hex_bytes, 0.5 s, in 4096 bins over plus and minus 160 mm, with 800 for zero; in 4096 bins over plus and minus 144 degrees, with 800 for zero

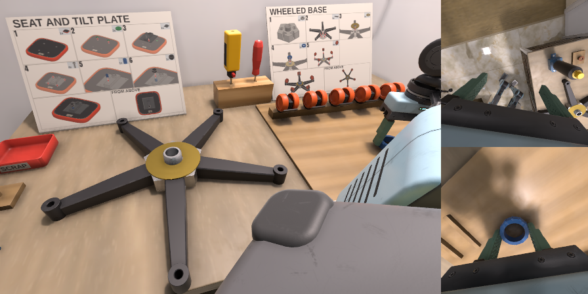R 434 335 416, -1 100 -1, -99 -1 16, 55. L -438 88 -79, 0 100 1, 21 -1 98, 110. Base. Head -52 40. Camera 363, 0 65 76, 100 0 0

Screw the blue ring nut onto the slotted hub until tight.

95BC6B6798027FE72197D800800800800800800000800800800800800
